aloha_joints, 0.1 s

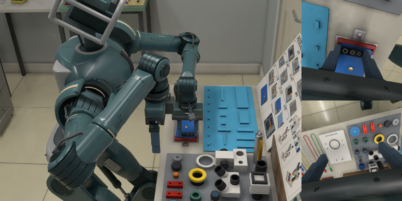R joints 150 75 -109 126 -53 112 -124, 270 -306 327, 0 0 -100, -1 100 0, 110. L joints 72 29 -89 121 -108 91 1, 330 62 33, 1 0 -100, -100 0 -1, 46. Torso joints 334. Base. Camera 397 -1193 1061, -13 81 -57, 99 11 -6
[1.254, 0.509, -1.560, 2.108, -1.889, 1.586, 0.025, 0.42, 2.618, 1.312, -1.900, 2.203, -0.928, 1.957, -2.173, 1.00, 0.334, 0.000, 0.000, 0.000]

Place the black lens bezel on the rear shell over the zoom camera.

[1.254, 0.510, -1.559, 2.109, -1.889, 1.586, 0.025, 0.47, 2.618, 1.312, -1.900, 2.203, -0.928, 1.957, -2.173, 1.00, 0.334, 0.000, 0.000, 0.000]
